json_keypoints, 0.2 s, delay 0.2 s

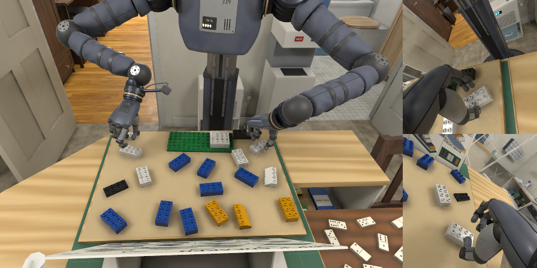R 477 -211 55, 20 -2 -98, 97 -13 20, 19, tips 17 23 106, 17 71 108, 6 43 75, -10 40 66, -21 39 60. L 367 199 49, 1 0 -100, 74 67 0, 39, tips 15 -20 124, 24 -74 125, 6 -74 126, -10 -40 66, -21 -39 60. Base. Camera 1032 123 618, -75 -14 -65, -20 98 2
{"right": {"points": [452.8, -208.6, 172.7, 458.0, -208.8, 51.2, 495.4, -213.8, 58.9], "thumb": [16.7, 23.4, 106.2], "index": [16.8, 70.5, 107.6], "middle": [6.0, 43.4, 74.7], "ring": [-10.1, 40.0, 65.8], "little": [-21.4, 38.8, 59.7]}, "left": {"points": [366.3, 199.4, 169.0, 388.7, 218.5, 49.0, 345.2, 179.3, 49.0], "thumb": [15.2, -20.2, 123.9], "index": [23.9, -73.7, 125.3], "middle": [6.3, -73.9, 125.6], "ring": [-9.9, -40.3, 66.0], "little": [-21.2, -39.2, 59.6]}, "base": [0.0, 0.0, 0.000]}

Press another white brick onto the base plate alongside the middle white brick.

{"right": {"points": [453.0, -208.6, 172.6, 458.0, -208.8, 51.2, 495.7, -213.8, 58.9], "thumb": [16.5, 23.9, 106.0], "index": [16.7, 70.6, 107.6], "middle": [6.0, 43.4, 74.8], "ring": [-10.5, 40.1, 65.9], "little": [-21.0, 39.7, 59.6]}, "left": {"points": [366.6, 199.6, 153.4, 389.2, 218.7, 33.5, 345.5, 179.3, 33.4], "thumb": [15.3, -20.0, 123.9], "index": [24.2, -73.7, 125.3], "middle": [6.0, -74.4, 125.0], "ring": [-10.0, -40.8, 66.1], "little": [-20.9, -39.2, 60.1]}}
